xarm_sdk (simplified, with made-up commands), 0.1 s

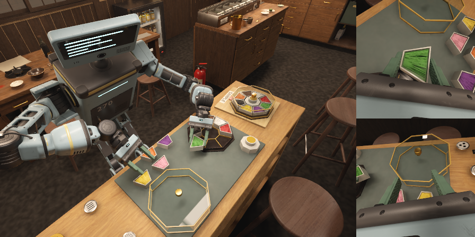R 552 -136 164, 79 22 -58, 27 -96 -1, 68. L 596 137 97, 34 -64 -69, -88 -47 0, 58. Base. Camera 990 -374 855, -52 51 -68, 72 69 -4
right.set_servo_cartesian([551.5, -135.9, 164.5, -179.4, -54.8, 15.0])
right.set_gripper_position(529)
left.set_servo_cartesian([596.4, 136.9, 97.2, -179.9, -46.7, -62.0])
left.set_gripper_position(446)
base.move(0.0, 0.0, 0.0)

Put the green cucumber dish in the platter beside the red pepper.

right.set_servo_cartesian([551.4, -135.8, 164.8, -179.2, -54.9, 14.8])
left.set_servo_cartesian([604.4, 150.4, 97.2, -180.5, -46.9, -46.8])
left.set_gripper_position(369)
base.move(0.0, 0.1, 0.0)
